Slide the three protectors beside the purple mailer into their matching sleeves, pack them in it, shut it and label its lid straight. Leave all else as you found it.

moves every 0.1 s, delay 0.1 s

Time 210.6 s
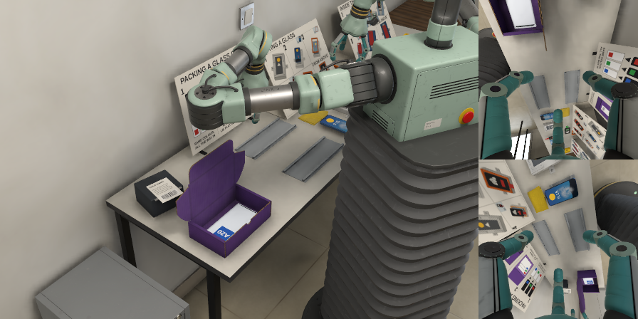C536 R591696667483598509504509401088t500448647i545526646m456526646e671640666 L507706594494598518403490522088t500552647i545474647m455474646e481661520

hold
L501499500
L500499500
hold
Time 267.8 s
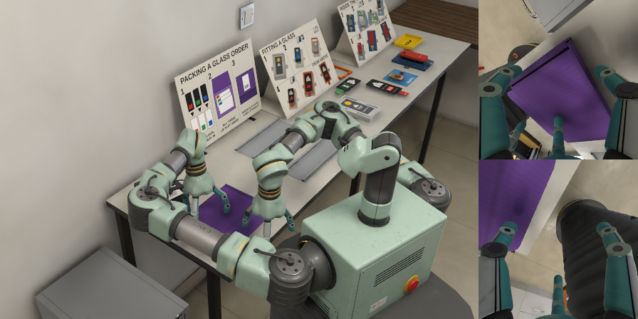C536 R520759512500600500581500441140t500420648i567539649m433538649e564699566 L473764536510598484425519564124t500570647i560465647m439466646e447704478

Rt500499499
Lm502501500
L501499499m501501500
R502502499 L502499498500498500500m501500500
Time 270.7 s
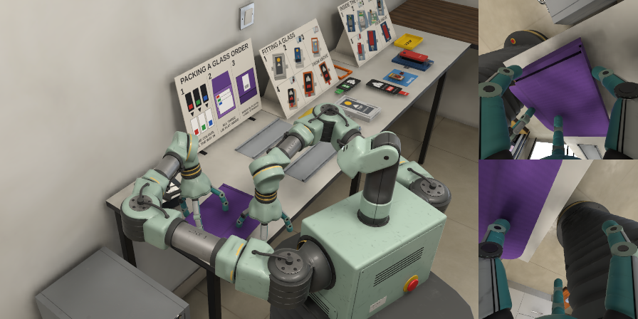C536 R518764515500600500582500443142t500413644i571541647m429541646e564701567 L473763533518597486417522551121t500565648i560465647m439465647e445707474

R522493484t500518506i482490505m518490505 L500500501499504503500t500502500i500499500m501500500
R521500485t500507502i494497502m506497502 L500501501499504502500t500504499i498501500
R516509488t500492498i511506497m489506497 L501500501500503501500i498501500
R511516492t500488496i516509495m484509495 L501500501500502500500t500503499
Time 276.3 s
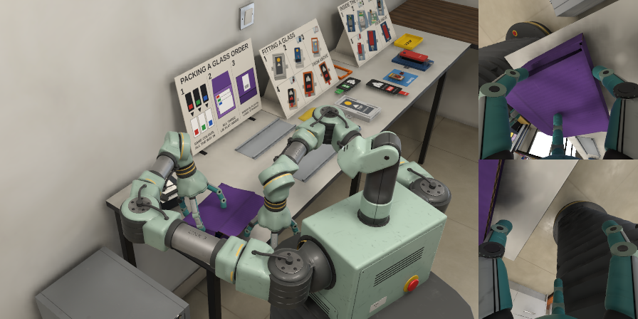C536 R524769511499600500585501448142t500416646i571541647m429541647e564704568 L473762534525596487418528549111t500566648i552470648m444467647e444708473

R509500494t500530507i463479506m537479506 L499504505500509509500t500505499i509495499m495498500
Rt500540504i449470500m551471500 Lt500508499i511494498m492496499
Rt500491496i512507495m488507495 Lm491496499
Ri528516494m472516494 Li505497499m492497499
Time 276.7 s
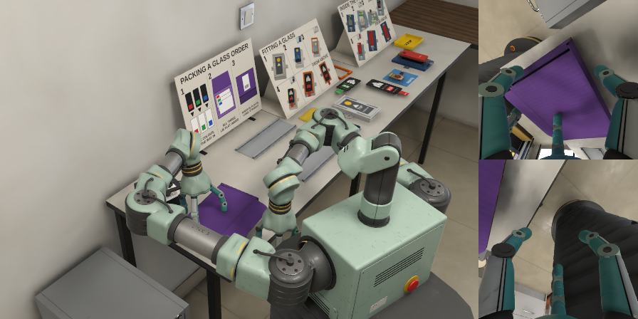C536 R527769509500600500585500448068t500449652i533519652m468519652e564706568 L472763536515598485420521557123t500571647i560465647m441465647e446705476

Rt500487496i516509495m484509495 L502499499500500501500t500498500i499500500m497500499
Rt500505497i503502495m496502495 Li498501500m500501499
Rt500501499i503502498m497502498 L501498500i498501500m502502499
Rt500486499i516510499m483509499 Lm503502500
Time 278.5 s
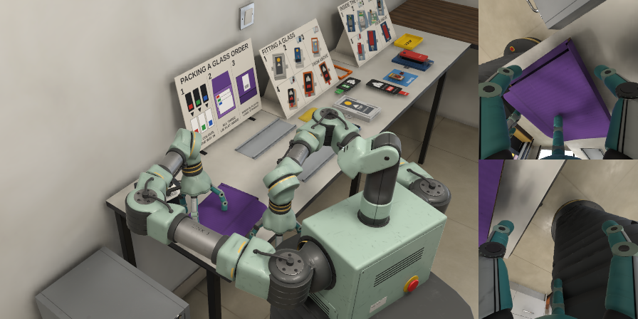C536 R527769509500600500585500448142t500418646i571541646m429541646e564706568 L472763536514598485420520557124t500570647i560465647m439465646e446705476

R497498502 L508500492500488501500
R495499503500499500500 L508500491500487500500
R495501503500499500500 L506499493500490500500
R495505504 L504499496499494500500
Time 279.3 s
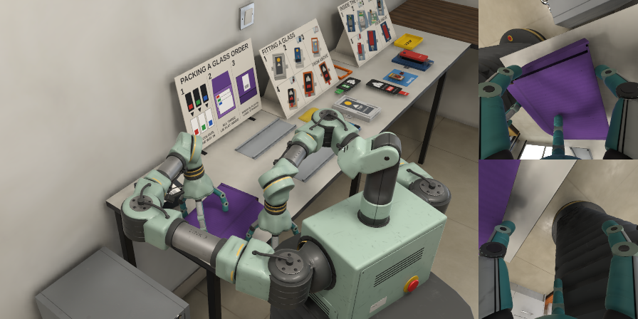C536 R524772511500600500586500449142t500419647i571541646m429541646e564707568 L474764533516598488412520543124t500571647i560465647m440465647e445707473

R492511505t500497499 Lt500498500
R492508505 L502498499500500499500t500497500m499500499
R493505505t500496498 Lt500495501
R495502503t500495498 L502498499
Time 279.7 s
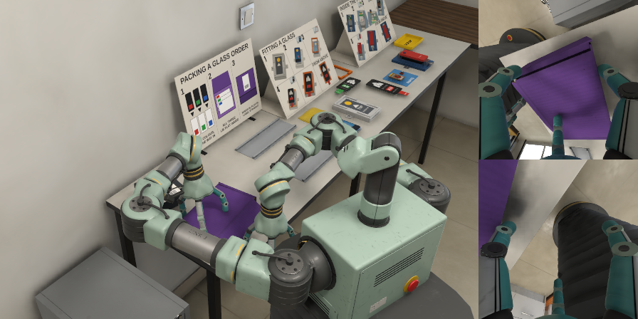C536 R521776513500600500586500449142t500421648i571541646m429541646e564709568 L474764533516598488412520543127t500574645i560465647m440465647e444708473

Lt500492502
Rt500493497 Lt500490502
Rt500492497 Lt500489502
Lt500488502
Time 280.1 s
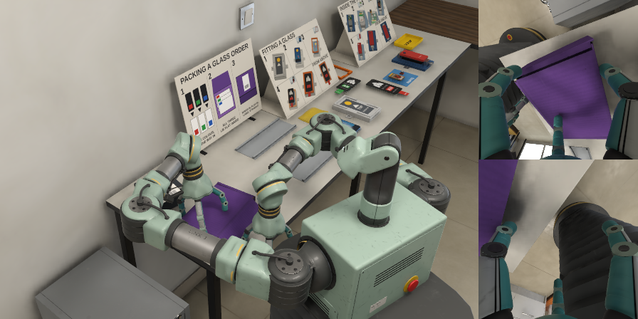C536 R520777513500600500586500449142t500421648i571541646m429541646e563710567 L474763533517598488412520543127t500575645i560465647m439465647e444708473

R499499501t500491496 L503498499499500498500t500488502
R498498501t500491496 L503497499500500495500t500487502
R496497503 L502495499500500492500t500487502
R493494504t500490495 L501495499500499490500t500486503
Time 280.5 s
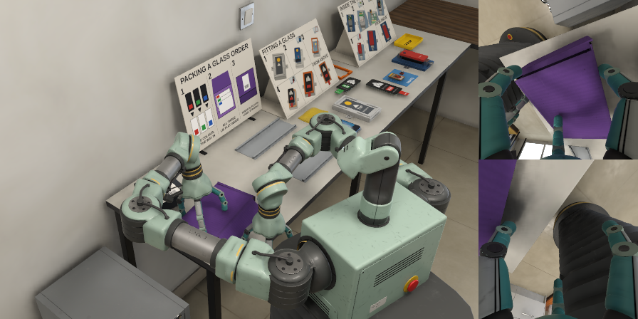C536 R520777513501600500586499449142t500421648i571541646m429541646e563710567 L473763534518598488412521543127t500574645i560465647m439465646e444708473

R490492506 L501494499500499490500t500485503
R490488506t500489495 L502494499500498489500
R490485506 L502494500500498489500t500485502
R491481506 L500494500500497487500
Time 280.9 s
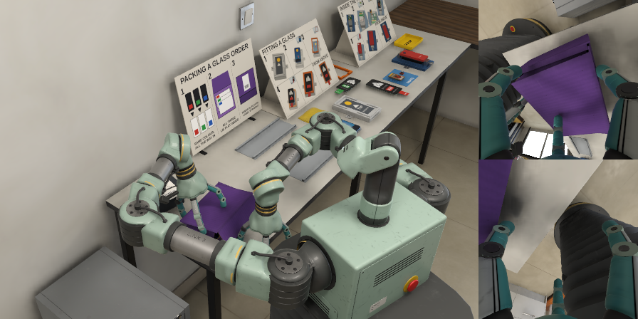C536 R518775515501600500586499449142t500418646i571541646m429541646e563709567 L473762534528595490414530542124t500570647i560465647m439465646e443709471

R491480506 L500493500500497487500
R493484504t500495498 L500495500500497490500t500493501
Lt500495500
Rt500496498 Lt500496500
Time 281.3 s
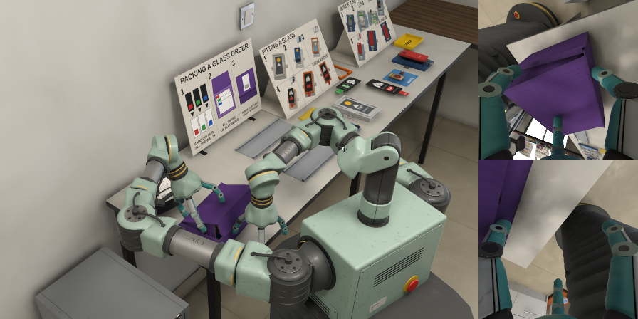C536 R515770517501600500586499449142t500415645i571541646m429541646e563704567 L472760534541591491418541539121t500565648i560465647m439465646e442711469

Rt500496498
L503498499t500496501
R501497500t500497499 L503498499500500499500t500497501
R502492500500499500500 L503497499500497496500
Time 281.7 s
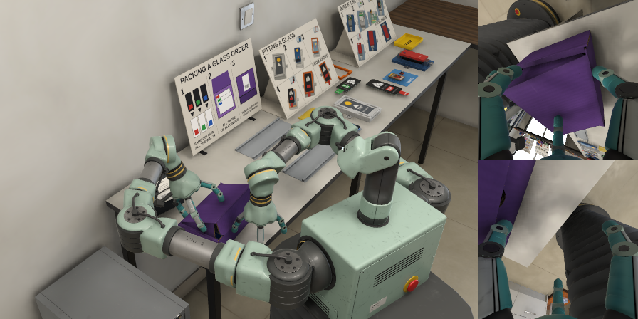C536 R514769517500600500586500449142t500416645i571541646m429541646e563704567 L472760534543590491418543538122t500567647i560465647m439465646e442712469

R503487500500498500500t500498499 L502495500501493493500t500497500
R503482500t500498499 L501494500501492490500
R501481500500498501500 L500494500502493490500t500497500
R496484503t500498500 L500495500501494491500
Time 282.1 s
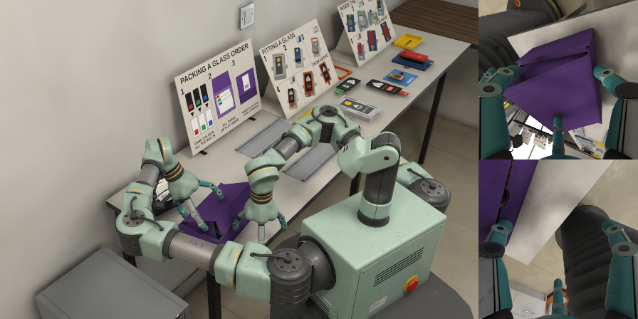C536 R515766517501600500587499450142t500416646i571541646m429541646e564702567 L472759534549587495419547534123t500568647i560465647m439465646e442714467

R492489505t500499500 L500496500501495493500t500497501
R489493507 L500496501501496494500
R489495507 L501497500501497496500
R489496507 L502497500501498497500
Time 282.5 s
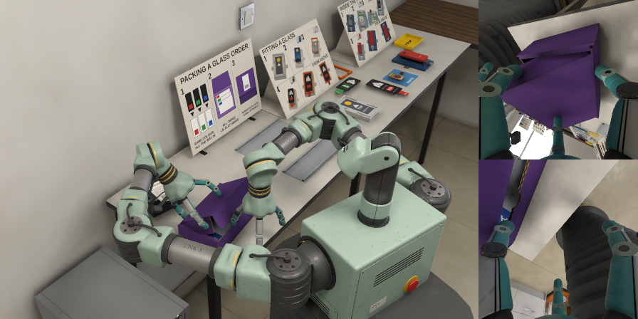C536 R513763518500600500587500451142t500418647i571541646m429541646e564699566 L472758535556583499421554529125t500571647i561465646m439465646e441716465

R489497507 L502497500500499497500
L502498500500499498500
hold
Lt500494500
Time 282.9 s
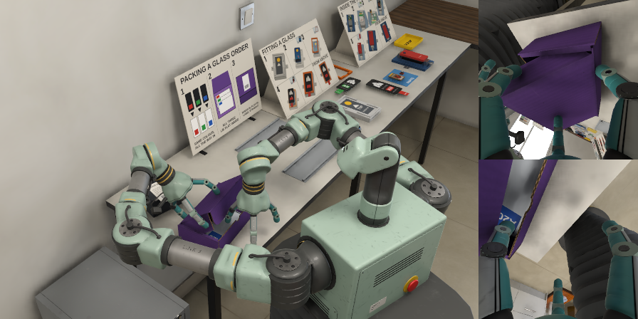C536 R509762521500600500587500451142t500419647i571541646m429541646e563698566 L472758535559581501423557528125t500571647i561465646m439465646e441717465

R500498500 L503498499
Lt500494501
R501498499t500496498 Lt500494501
R507498496 L503499499500502501500i498501500
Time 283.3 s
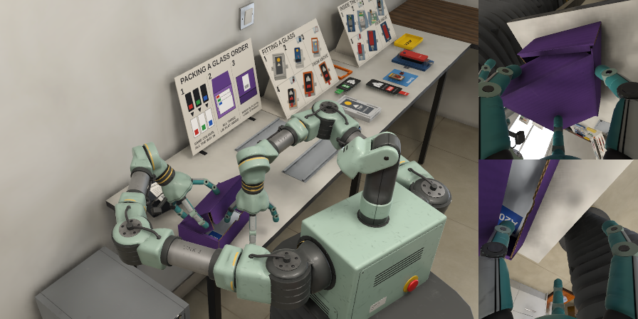C536 R509762521500600500587500451142t500419647i571541646m429541646e563698566 L472758535559580501423557528125t500570646i561465646m439465646e441717464

R513498492 L504499499500503503500t500494501i498501501
R519496489 L504500499499505505500
R521495487 L504500500499506507500i500500501m502501501
R520493488t500498499 L504501500499506506500t500497501
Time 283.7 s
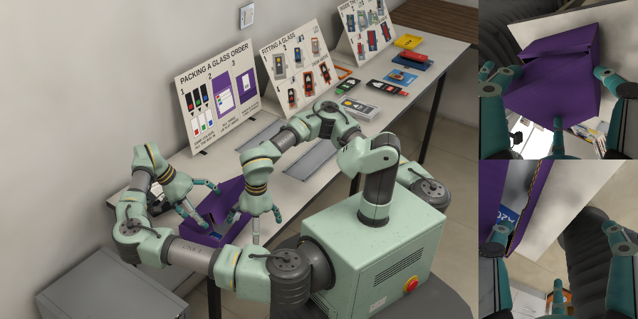C536 R512762519500600500587500451142t500417646i571541646m429541646e564698566 L472758535557582500422555530123t500568647i560465647m438464646e441716465

R518491489 L503501500499506505500i501500500
R516490490 L503501499499504504500t500499501
R515489491t500498499 L503501499499504504500m503501501
R514487492t500499499 Lt500501500
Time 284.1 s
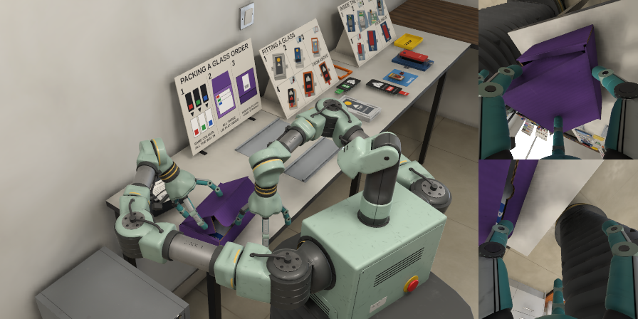C536 R518760515500600500587500451142t500417646i571541646m429541646e565697567 L472758535553585495421551534123t500566648i561465647m438464646e442714467

R512485493 L502501500500503503500t500501499m504502501
R511484494 L502500500500503503500t500502499
R509485495t500502501 Lt500502499
R506484497
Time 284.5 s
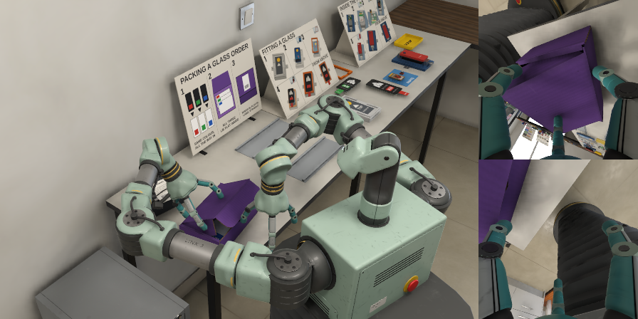C536 R522755513500600500587500451142t500416645i571541646m429541646e566694567 L472759535550586493421548537123t500568647i561465647m439465647e442713468

R502484499 L501499499499501501500t500502500m503501501
R499484500 Lt500501500
R499485501
R500489501 Lm503501500
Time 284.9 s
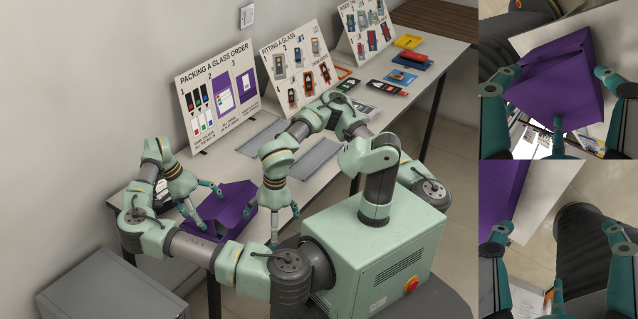C536 R522750512500600500587500451142t500418646i571541646m429541646e567691567 L472759535549587492421548537124t500570647i561465647m439465647e442713469

L502499500
R501498500
hold
hold
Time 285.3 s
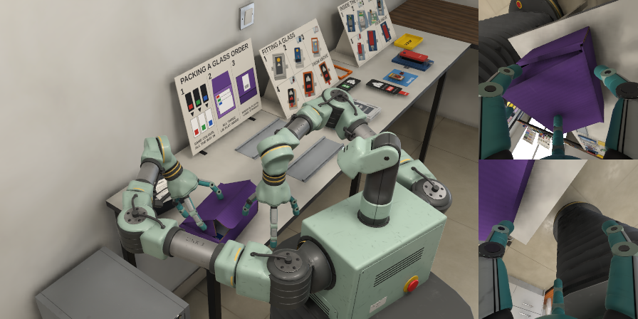C536 R522748513500600500587500451142t500418646i571541646m429541646e567689566 L472759535549587492421548537123t500570647i561465647m441465647e443713469

R496499500 L502499498500498500500m501500500
R491499501500499500500 L503499497500497500500
R487499502 L503498496501495499500m500500501
R487499503500498500500 L503498496501495499500m500500501
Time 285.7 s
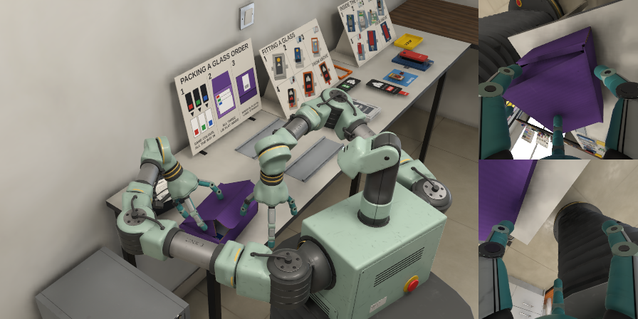C536 R520748513500600500588500452142t500418646i571541646m429541646e567689566 L473759535549587493420548536123t500570647i561465647m441465647e442713469

R490503503
R492507503 L502498498500498498500m499500500
R493511504 L502498500500499498500m499500499
R492511505 L501498500500499498500
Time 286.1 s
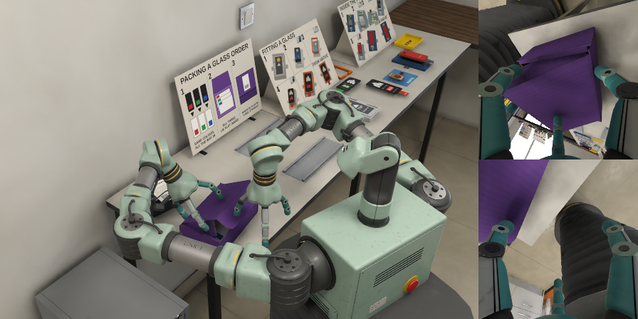C536 R516750514500600499588500453142t500418646i571541646m429541646e565690565 L473759534551586496419549533123t500570647i561465647m440465647e441714466

R489509507 L501498500500499498500
R486507509 L501497500500499498500
R484507510
R484507510
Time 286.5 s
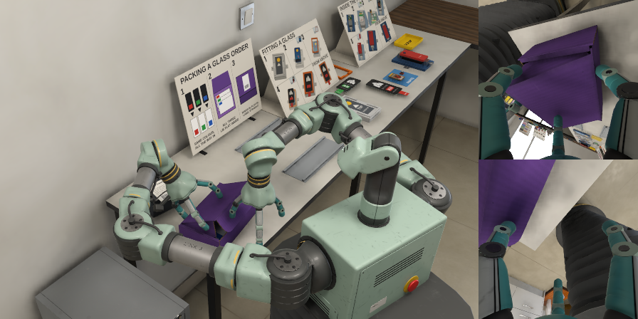C536 R512753517500600500588500453142t500421647i571541646m429541646e563692564 L473758534553585497420551532125t500572646i561465647m440465646e441715466

R489505507t500495499 L502499499
R494502504t500493498 Lt500495501
Rt500491497 Lt500494501
Rt500490496 Lt500493501
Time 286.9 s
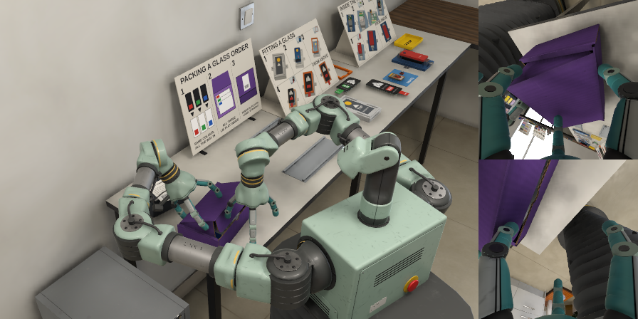C536 R508755519500600500588500453142t500424649i571541646m429541646e562693564 L472758534553585497420551532127t500574646i561465647m440465646e441715466

Rt500489496 Lt500492502
Rt500489496 Lt500491502
Rt500488495 Lt500490502
hold
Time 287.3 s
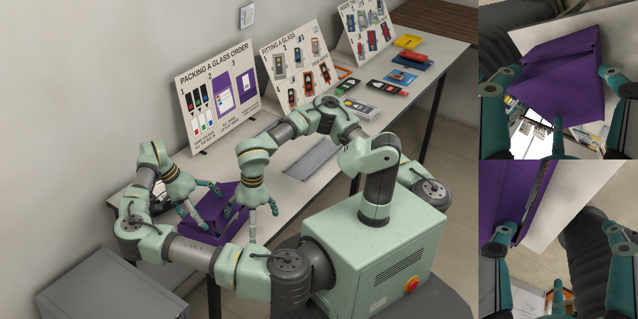C536 R508755519500600500588500453142t500421648i571541646m429541646e562693564 L472758534552585497420551532126t500574646i561465647m440465646e441715466

Rt500489495 L504499499499500500500t500489502
R497500501 L505500498499502502500t500488502
R496500502t500490496 L506501498499503504500t500487502
Rt500490496 L507501498499503505500
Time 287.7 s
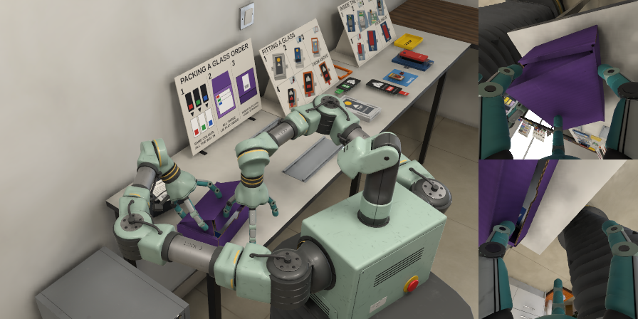C536 R508755519500600500588500453142t500419647i571541646m429541646e562693564 L472759534551586497419549532126t500574646i561465647m440465646e441715466

R498502501 L507501498498503506500t500486502
R500505500 L507502497498503506500t500486503
R500507500t500488495 L507502498498504506500t500485503
L507501498499503505500
